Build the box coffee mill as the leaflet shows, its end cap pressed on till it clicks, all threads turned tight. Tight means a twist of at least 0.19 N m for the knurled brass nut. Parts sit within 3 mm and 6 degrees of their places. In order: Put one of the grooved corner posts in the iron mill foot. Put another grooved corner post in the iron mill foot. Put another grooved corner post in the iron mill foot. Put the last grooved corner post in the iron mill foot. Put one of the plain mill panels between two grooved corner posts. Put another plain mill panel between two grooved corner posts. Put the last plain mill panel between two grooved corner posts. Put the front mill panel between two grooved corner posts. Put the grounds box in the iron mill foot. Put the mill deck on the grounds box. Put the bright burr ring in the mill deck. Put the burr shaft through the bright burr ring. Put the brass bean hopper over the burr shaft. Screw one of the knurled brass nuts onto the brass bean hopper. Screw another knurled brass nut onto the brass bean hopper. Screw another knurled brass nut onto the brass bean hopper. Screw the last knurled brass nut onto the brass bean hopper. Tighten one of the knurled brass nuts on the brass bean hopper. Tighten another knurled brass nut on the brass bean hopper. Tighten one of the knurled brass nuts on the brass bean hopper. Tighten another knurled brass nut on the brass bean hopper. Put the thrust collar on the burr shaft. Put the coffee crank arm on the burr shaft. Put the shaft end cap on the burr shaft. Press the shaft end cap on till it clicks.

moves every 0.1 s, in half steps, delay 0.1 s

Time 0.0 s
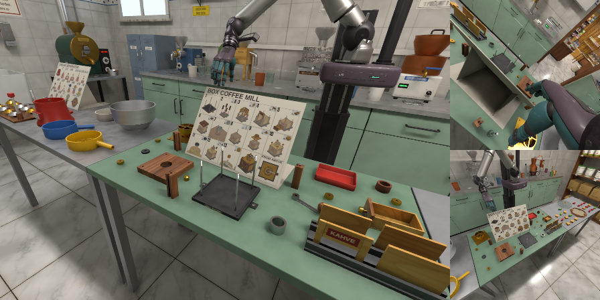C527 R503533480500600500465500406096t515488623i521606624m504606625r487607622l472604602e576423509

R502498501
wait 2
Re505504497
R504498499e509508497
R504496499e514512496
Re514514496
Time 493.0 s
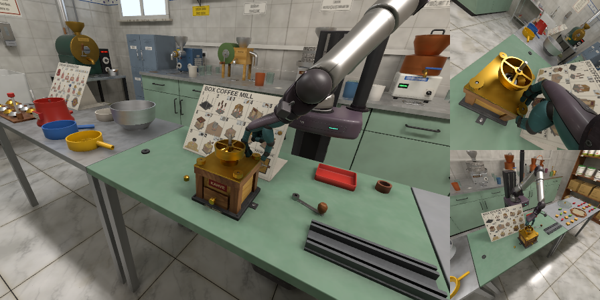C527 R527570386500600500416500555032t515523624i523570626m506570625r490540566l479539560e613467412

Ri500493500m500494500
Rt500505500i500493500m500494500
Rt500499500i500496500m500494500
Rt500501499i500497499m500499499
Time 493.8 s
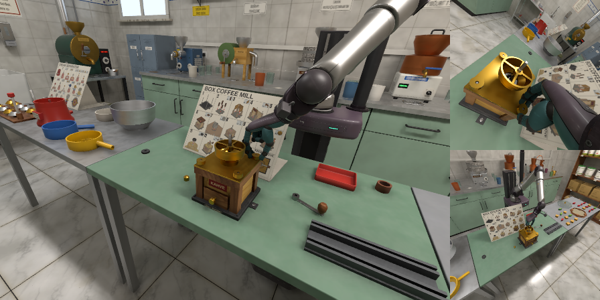C527 R527571386500600500416500555016t515530624i524561625m506562625r490540563l479539557e613467411

Rm499486494r500500497l501501498
Ri498484494l501500498
R499500504500504500500r500500497l500500498
R499500504500528500500r500500497l500500498
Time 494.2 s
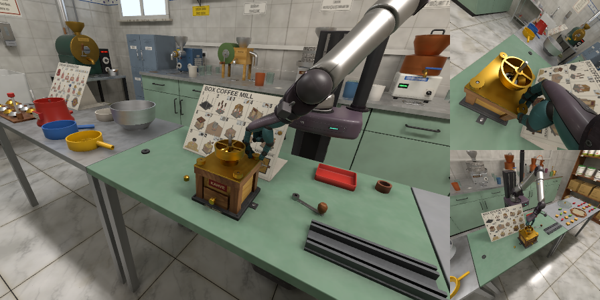C527 R527571386500600500416500555016t514531624i525561625m506562625r490540561l479540555e613467411

R499500504500554500500
R499500502500574500500r500501497l500501498
R499500504500580500500
R499498504500582500500t509528488m499485493l500501498
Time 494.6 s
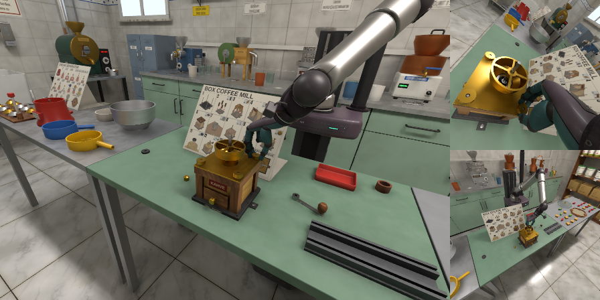C527 R527571386499600500442500582015t510532623i525560625m506562625r490541557l479541552e610473405

R501498504500582500500
R501498504501584498500t513528489r499501499l500501499
R499498504499576497500
R499498504499544497500t514528489i495484494r499502499
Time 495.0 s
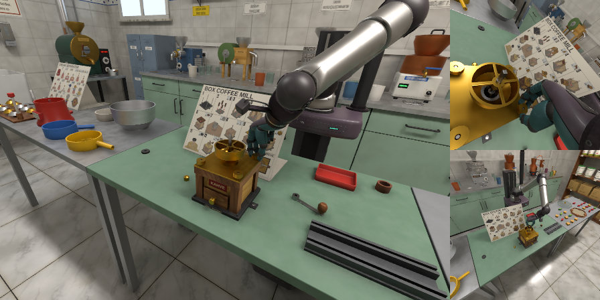C527 R527571386500600501488499599014t509532623i526560625m505561625r490541556l478542551e603481399

R499498504498508499500
R499498504500490500500
Rt515529488i496483493m501487494
hold
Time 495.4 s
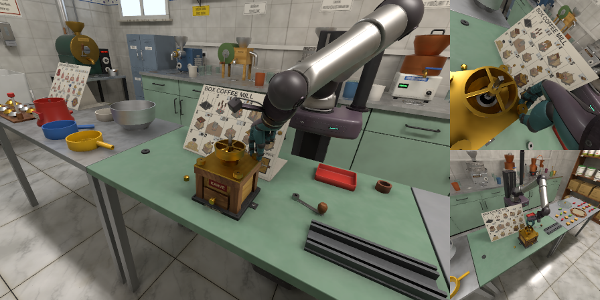C527 R527571386500600500490500599014t510532623i524561626m505560625r490543556l478542551e602481399

hold
hold
R497498501500468500500t512523492i497486495m499490496
R497498501500434500500t504508499i499495499m500497499
R497498501498410499500t500499500i500501500m500501500
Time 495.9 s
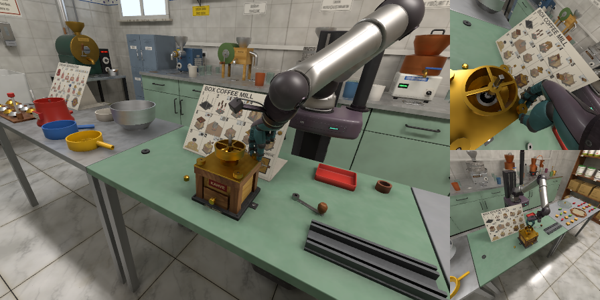C527 R527571386500600501480499598015t511531624i525561626m505561625r490543556l478542551e605479400

R497498501498404499500t498497500i500503500m501503500
R497498501500402500500t498496499i500505500m500505500
R499498502500406500500t501496500i499507500m500507500r500500503l501498502
R501498503500434500500t503497500i499504499m500505500r500499504l501497503
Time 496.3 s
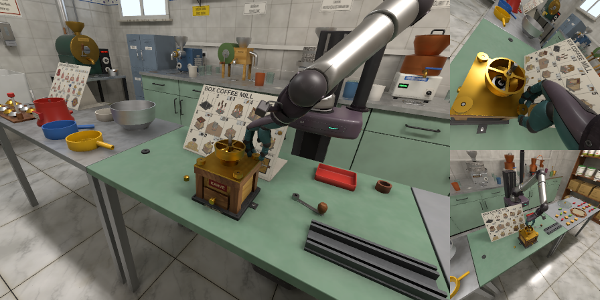C527 R527570386500600500430500571024t511526624i525565626m506565625r490543556l478542551e612470409

Rt503499500m500502500r500498507l501498505
R502500501499490502500t502501500r500499504
Rt502501500r500500504l500500502
Rr500500502l500500502
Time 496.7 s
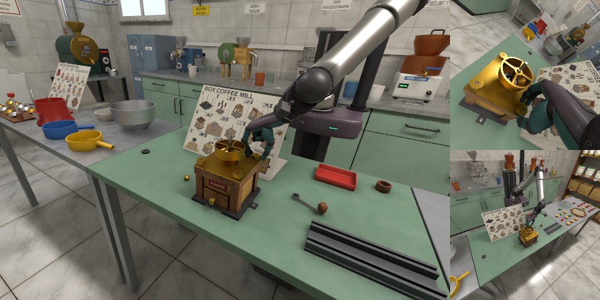C527 R527570386500600500416500554028t514525624i524568625m506568625r490541562l479539556e613467411

Rt501504500i500497500m500496500r500499504l500500503
hold
Ri500497500m500496500
Rt500503500i500497500m500496500
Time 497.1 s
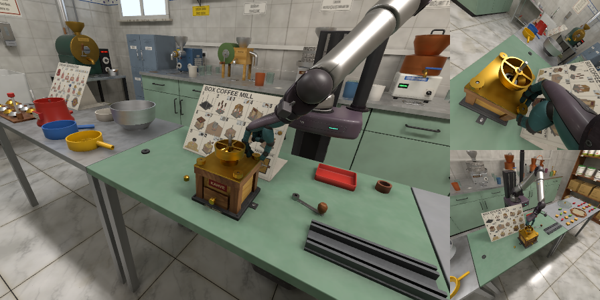C527 R527570386500600500416500554022t515528624i524566625m506565625r490540566l478539559e613467411

Rt500498500i500497500m500496500
Ri500497500m501500500
Ri500496500
R499500502t500504500i500499500m500497499
Rt501513497i499496498m499493497r500500498l501500499
Rt502522494i498491497m499489496r500500497l501500497
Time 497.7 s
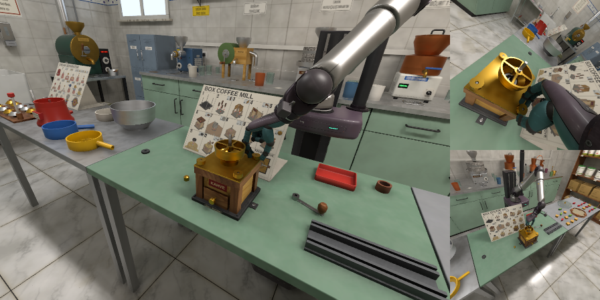C527 R527570386500600500416500555020t515528624i524563625m506563625r490540566l478539559e613467411

Rt503525491i498489496m499487495
Ri498488496m500487495r500500497
Rt502525490i498487495m500486494r500500497l501501498
Rt502526490l501501498
R499500502500504500500r500500497l500501498
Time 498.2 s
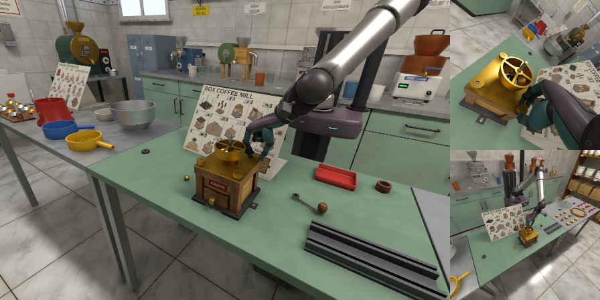C527 R527570386500600500416500555016t515531624i524562625m506562625r490540561l479540555e613467411

R499500502500528500500t502527490m499486494l500500498
R499500502500554500500t502528489m499485493r500501497l500500498
R499500504500574500500i498487495r500501497l500501498
R499500504500580500500t505528489l500501498
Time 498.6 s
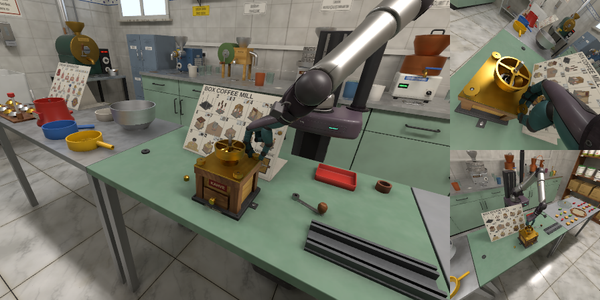C527 R527571386499600500433499574016t512531624i524560624m506562625r490541558l479540553e612472407

R501500504500582500500
R501500504501582498500t510528489i497489496m499483492r500501499l500501499
R503500505499582497500
R503500505498576499500t514528489m499482492
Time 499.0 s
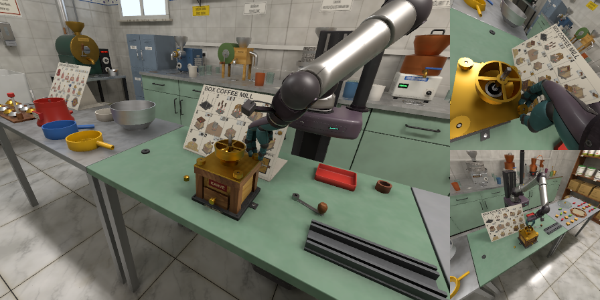C527 R527571387500600501476499597014t507532623i524560624m506561625r490542557l478542551e605479400

R499498502498544499500i497488496m499485493r500501499
R497498501500508500500
R496498501500490500500t516527489i497485495r499501499
hold
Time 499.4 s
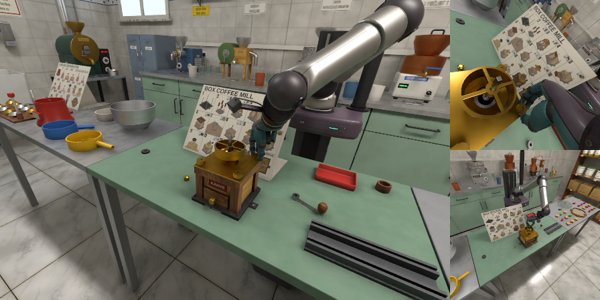C527 R528571387500600501492499600012t508533623i525562625m505558624r490542556l478542551e602482398

R494498500498496499500t516527489i496483494m500489495
hold
R493498502
Rt513521493i498486495m500492496
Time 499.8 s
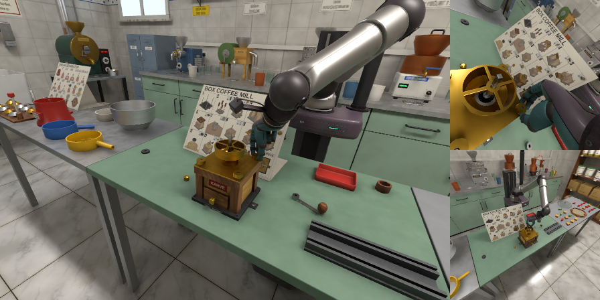C527 R528571387500600501490499600012t510533623i523563625m506557624r489543556l478542551e602481398

Rt504507499i500495499m500497499
Rt500499500i501501500m500501500
Rt500497500i500503500m500503500
Rt501496500i500505500m500505500
Rt505489500i500512499m500514500r500500503l501498503
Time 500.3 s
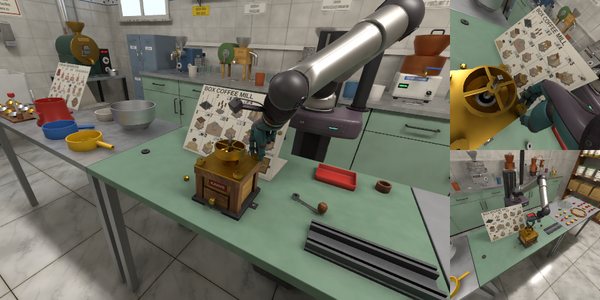C527 R527571387500600500491500600019t508529623i524566626m506561624r489543556l478542551e602481398

Rt507488501i500508500m500515501r500499504l500499503
Rt505493501r501498507l501498505
Rm500503500r500499504l500499503
Rt501501500i500499500m501498500r500501504l500500502
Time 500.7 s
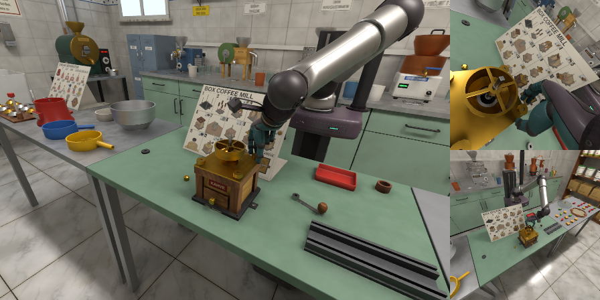C527 R527570386500600500490500600040t514519624i524574626m506575625r490541562l478540556e602481398

Rr500500502l501499503
Rr500500502l501499503
hold
Rr500500501l500500502
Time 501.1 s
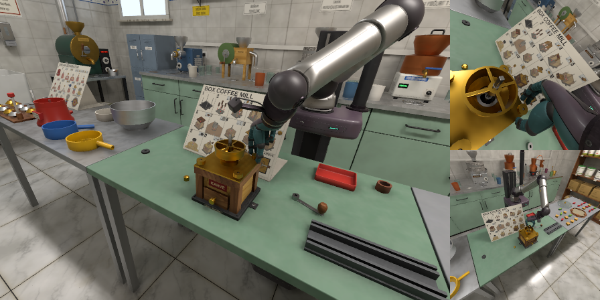C527 R527570386500600500490500599038t515520624i524573625m507573625r490541565l479539560e602481398

Rr500499501
hold
R499496502r500499501
R499476502
R499452502
R499438502
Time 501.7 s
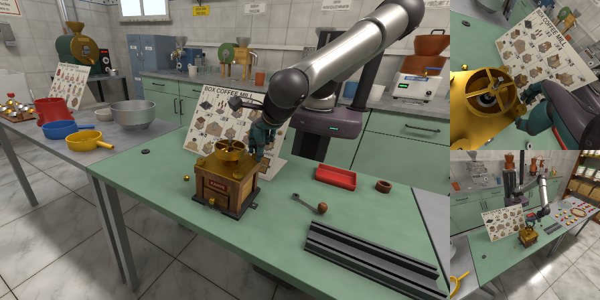C527 R527567386500600500490500599038t515520624i524573625m507573625r490540566l479539560e603480399

R501440504
R499460502
R499480502
hold
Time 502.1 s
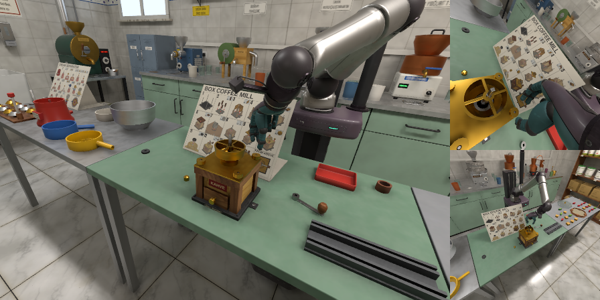C527 R527559386500600500490500599038t515520624i524573625m507573625r490540566l479539560e603476402

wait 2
Ri499502500
Rt500493502i498510502m499492496
Rt500481502i496521502m498479479
Rt500473500i495527499m499472460
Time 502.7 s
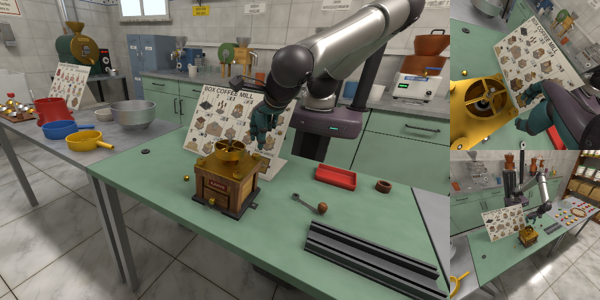C527 R527559386500600500490500599045t515513626i522583628m505563619r490540566l479539560e603476402

Rt500474497i494522496m501480456
Ri495512496
Rm501498490
Rm500500496
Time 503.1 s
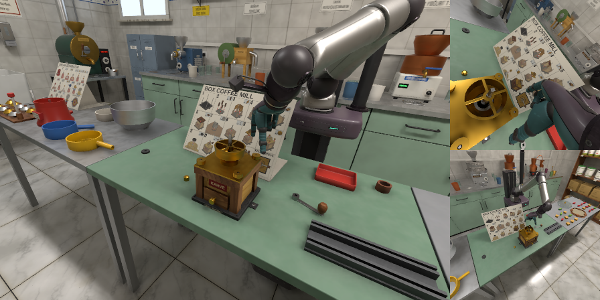C527 R527559386500600500490500599071t515488623i516605624m506543576r490540566l479539560e603476402

hold
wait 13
R483492520500496500500t500516502i499483500
R465484537500490500500t500517501i499482497
R435482559500484500500t500515499i500484494
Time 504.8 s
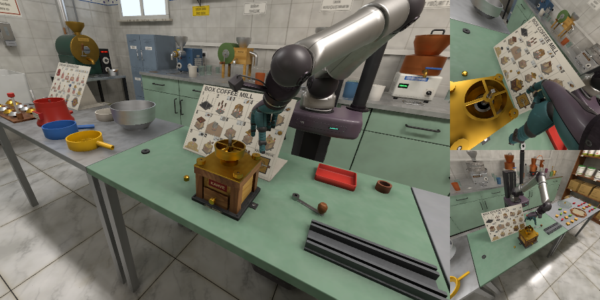C527 R525558389500600500488500599053t515499625i515591624m506544574r490540566l479539560e603475403

R414486573500478500500t500509493i501486484
R394496582500474500500t501510486
R385506583500472500500t501510484i500497492
R381516582500474500500t500506491i499502500
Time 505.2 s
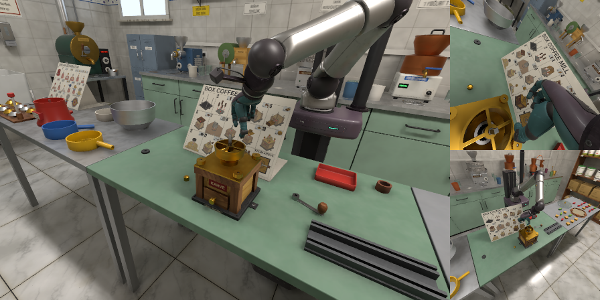C527 R508557402500600500473500596033t516513612i516577609m506544574r490540566l479539560e595473405

R381524577499474502500t499505500i501494498m500500499r500500499l500500499
R378530572499474502500t500501499i501497498m500499500r500501500
R378536568499474502500t500504498i500496499m500500499r500500499
R376540565499474502500t501512494i501492497m500500497r500500498l501501498
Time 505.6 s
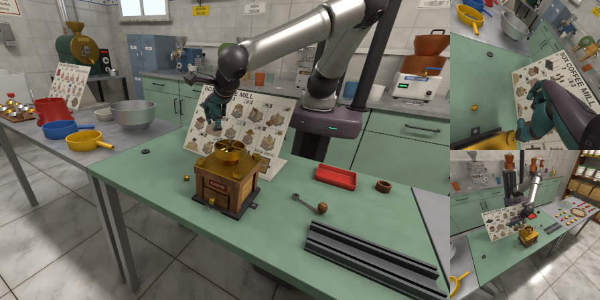C527 R487562414501600500459500591027t516517609i516575608m506543574r490540565l478539559e581475406

R377544564499474502500t500499500i500499499m500501500r500500501l501500500
R378546560499474502500t500497499i499503500m500500501r500500501
R379548558499474502500i499507502
R377550555499476502500l500500501
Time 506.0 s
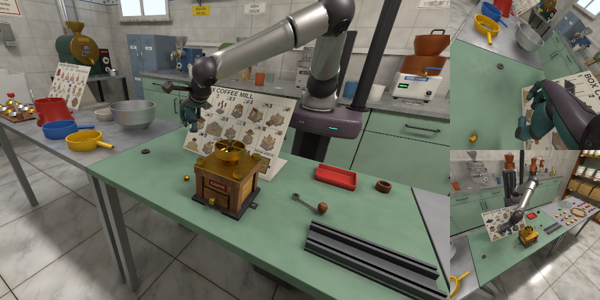C527 R466570425501600501445500584027t516518607i516575608m506544574r490540566l479539559e564481408

R377552557499476502500i500501500
R377552557499478502500
R379552558499478502500
R379550558497478501500
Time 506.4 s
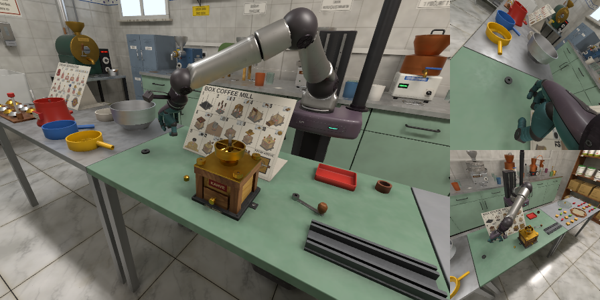C527 R444579435500600501434500575028t516517607i516576608m506544574r490540566l479539560e545490416

R382550561497480501500
R388550561497482501500
R400552558499484502500
R430554543
